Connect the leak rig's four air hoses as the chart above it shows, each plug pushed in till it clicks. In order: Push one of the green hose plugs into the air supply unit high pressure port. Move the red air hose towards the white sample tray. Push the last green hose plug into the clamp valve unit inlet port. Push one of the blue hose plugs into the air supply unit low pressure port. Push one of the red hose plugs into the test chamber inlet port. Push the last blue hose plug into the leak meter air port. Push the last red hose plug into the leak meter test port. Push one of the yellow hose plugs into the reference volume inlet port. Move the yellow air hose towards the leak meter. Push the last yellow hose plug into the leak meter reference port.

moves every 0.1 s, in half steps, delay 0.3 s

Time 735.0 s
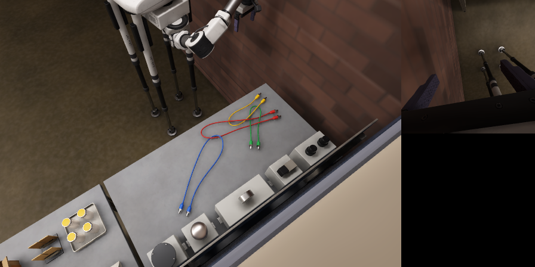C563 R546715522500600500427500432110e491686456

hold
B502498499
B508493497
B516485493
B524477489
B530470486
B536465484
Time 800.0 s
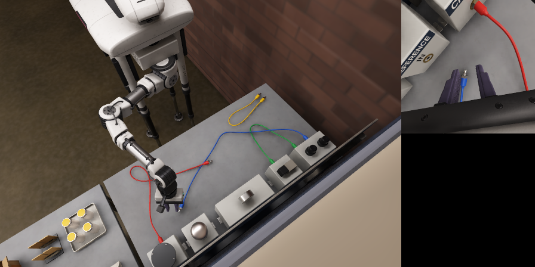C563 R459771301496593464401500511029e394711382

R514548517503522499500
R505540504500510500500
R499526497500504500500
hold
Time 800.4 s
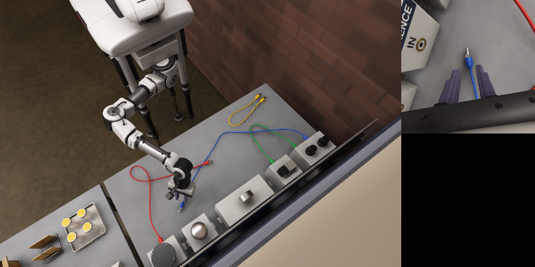C563 R465779309487594468407500536029e398712379

hold
hold
R498512495
R496526489500498500500e502510496
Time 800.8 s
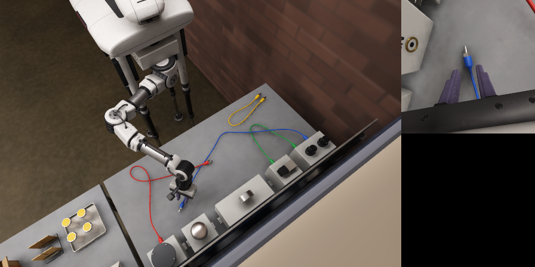C563 R465782309487594468408500538029e399714379

R493542486e502518495
R492546483e502522495
R493544486e502524495
R496534489
R498518495
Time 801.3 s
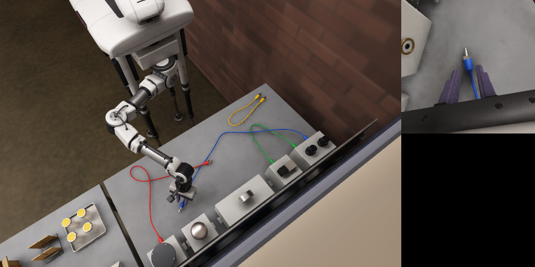C563 R464788307487594469407499537029e399717378

hold
hold
R498500499500500500471
hold
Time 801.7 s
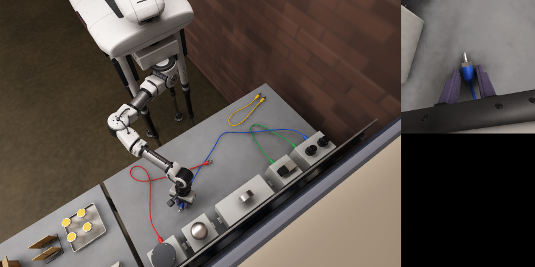C563 R463794305487594468407500537029e400720377

R500500500
hold
hold
hold
hold
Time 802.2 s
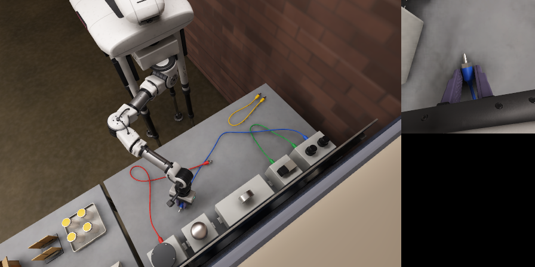C563 R463794305487594468407500537017e400720377

hold
hold
hold
hold
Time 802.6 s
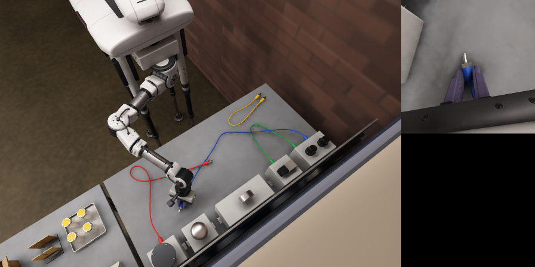C563 R463794305487594468407500537017e400720377

hold
hold
hold
hold
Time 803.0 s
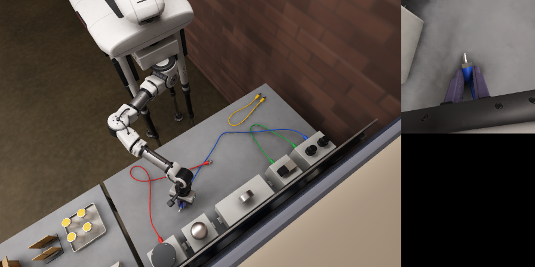C563 R463794305487594468407500537017e400720377

R501488503
R502474505
R505452509500494500500
R511440514500488500500e493468510
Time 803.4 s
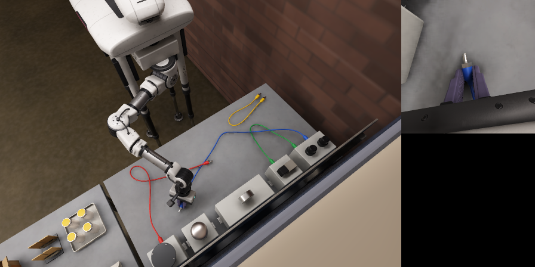C563 R463794305487594468407500537017e400720377

R523442522500474500500e490466513
R532454526500460500500e487474514
R537464530501448498500e483486514
R540466532501444498500e483490514
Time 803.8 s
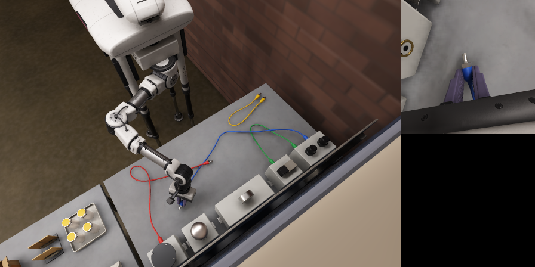C563 R464784307489594467405500532017e398714379

R542464533500442500500
R542464533500442500500
R543466535502442501500
R546468539503442499500e493496506
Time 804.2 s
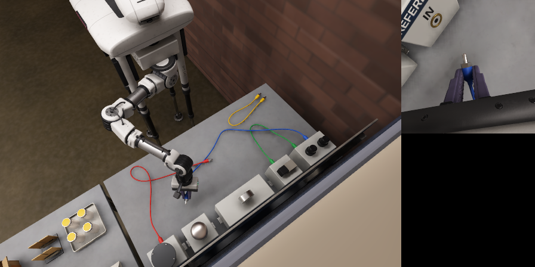C563 R472776313501594466400500496017e395712382

R559470545501444498500
R572472553500446500500
R587482560500456500500
R595492561500470500500e545494474
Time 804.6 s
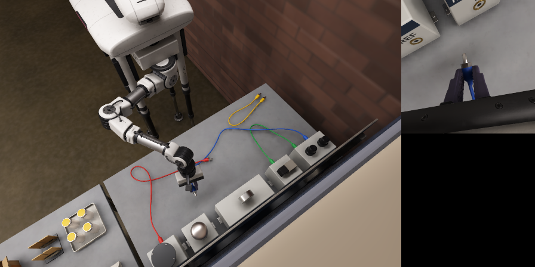C563 R481769321515594470410500456017e393711383

R598504560e557488471
R599512558e567488469
R598520556501506498500e579490468
R597522553501512498500
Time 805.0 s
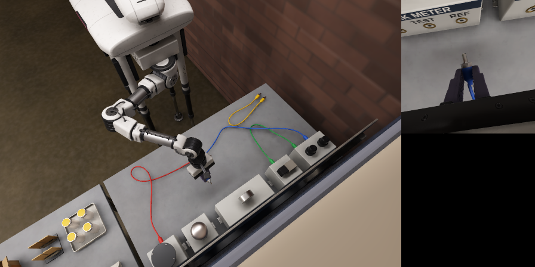C563 R496766332522594474424500435017e399712379

R587524544500514500500
R581528535500512500500
R571532517500510500500e577508480
R564536505500508500500
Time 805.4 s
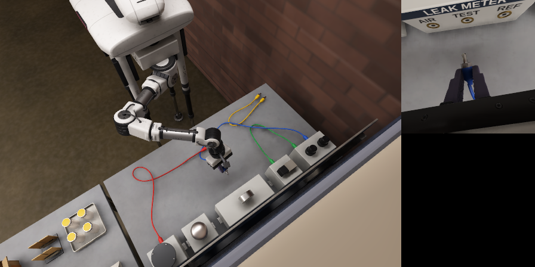C563 R519770344521594474422500437017e418709372

R553540489500506500500
R547544480
R532536477
R520524481
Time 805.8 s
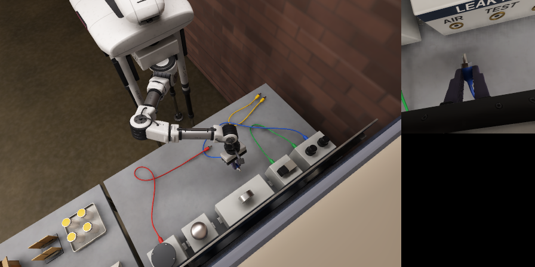C563 R533777348519594472418500443017e433712368

R508512488
hold
hold
hold
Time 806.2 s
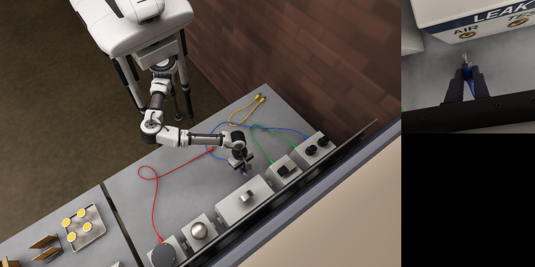C563 R539783343519594472418500443017e438717367

R500498500500502500500
hold
hold
hold
